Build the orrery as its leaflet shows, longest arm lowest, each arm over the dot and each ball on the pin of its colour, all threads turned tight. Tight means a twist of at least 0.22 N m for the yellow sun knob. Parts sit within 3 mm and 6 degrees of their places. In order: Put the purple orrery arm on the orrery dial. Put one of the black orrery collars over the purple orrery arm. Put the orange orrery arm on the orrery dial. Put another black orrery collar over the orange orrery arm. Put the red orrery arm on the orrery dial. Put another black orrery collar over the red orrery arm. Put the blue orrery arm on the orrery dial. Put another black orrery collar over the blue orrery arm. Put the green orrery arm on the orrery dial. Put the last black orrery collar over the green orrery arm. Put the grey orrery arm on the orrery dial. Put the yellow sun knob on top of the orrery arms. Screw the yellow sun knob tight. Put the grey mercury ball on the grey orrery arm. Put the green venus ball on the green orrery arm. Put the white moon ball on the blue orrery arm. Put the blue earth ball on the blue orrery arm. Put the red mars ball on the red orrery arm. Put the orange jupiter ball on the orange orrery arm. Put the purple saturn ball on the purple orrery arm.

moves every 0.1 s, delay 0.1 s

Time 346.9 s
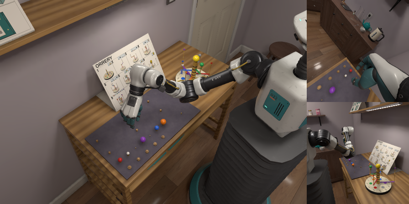C548 R483716411500600500461500408016t515525624i515569626m506543574r490540566l479539559e546718461

hold
hold
hold
hold
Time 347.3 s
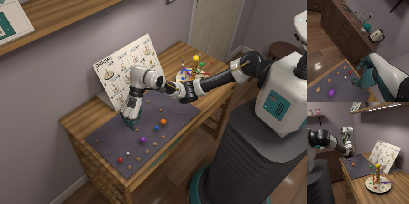C548 R484716410500600500462500408016t515525624i515569626m506543574r490540566l479539559e545718460

hold
hold
hold
R499505499500499500500
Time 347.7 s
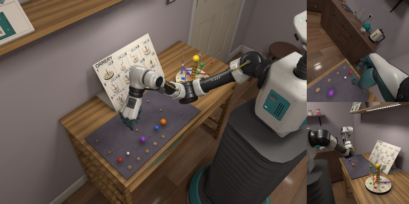C548 R483716410500600500462500408016t515525624i515569626m506543574r490540566l479539559e545718459

R496514498500498500500
R492525497500497500500
R489533496500497500500
R487541496500496500500
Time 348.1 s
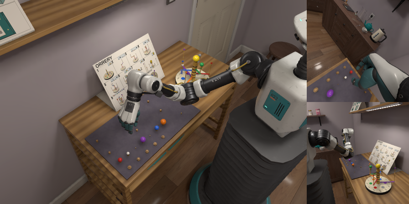C548 R480723409500600500464500407016t515525624i515569626m506543574r490540566l479539559e546719459

R485546495500495501500
R484546495500494501500
R485546495500495501500
R486540496500496501500
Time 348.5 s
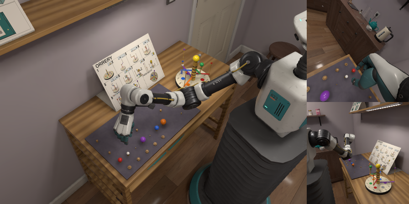C548 R474742407501600500471500404016t516525624i515569626m506543574r490540566l479539559e548722454

R489534496500496501500
R492523498500497501500
R496516498500498501500
R498507499
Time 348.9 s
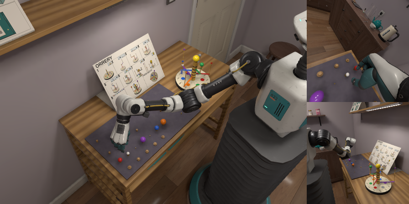C548 R469756406500600500476500403016t516525624i515569626m506543574r490540566l479539559e548722450

hold
hold
hold
R506505499
R510512498
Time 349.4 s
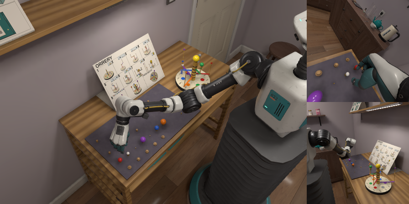C548 R468757406500600500477500403016t516525624i515569626m506543574r490540566l479539559e548721449

R511517497
R508517498
R506515498
R504512499
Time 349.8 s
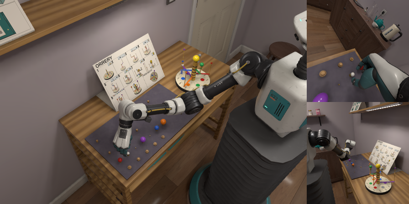C548 R472764405500600500476500403016t516525624i515569626m506543574r490540566l479539559e551725449

R502506499
R501501500
hold
Rt500505500i500495500
